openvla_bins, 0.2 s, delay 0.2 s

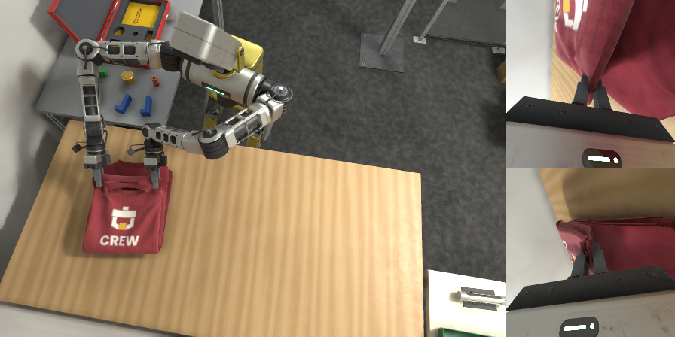R -592 57 1286, -2 96 28, 1 -28 96, 10. L -375 62 1287, -2 96 28, 1 -28 96, 11. Base. Camera 2104, 1 -37 -93

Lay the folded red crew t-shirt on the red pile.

128 126 133 128 128 128 13 129 125 132 128 128 128 16 128 128 128
